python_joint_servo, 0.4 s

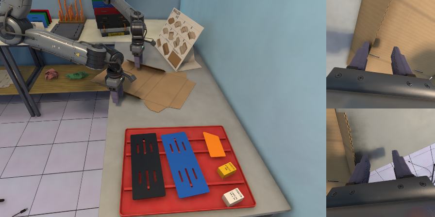R joints -28 18 -8 107 -40 -72 -125, 218 -228 51, 0 0 -100, 0 -100 0, 50. L joints -16 20 -34 104 -36 -77 -106, 221 111 57, 0 -1 -100, 0 -100 1, 50. Torso joints 619. Base. Camera 555 -939 657, -12 74 -66, 98 20 5
right.servo_j([-0.494, 0.306, -0.143, 1.870, -0.705, -1.258, -2.189])
right.gripper.move(0.050)
left.servo_j([-0.271, 0.354, -0.595, 1.820, -0.624, -1.348, -1.858])
left.gripper.move(0.050)
torso.move(0.619)
base.move(0.000, 0.000, 0.000)

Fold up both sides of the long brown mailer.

right.servo_j([-0.517, 0.328, -0.162, 1.887, -0.679, -1.248, -2.184])
left.servo_j([-0.274, 0.389, -0.638, 1.823, -0.591, -1.328, -1.840])
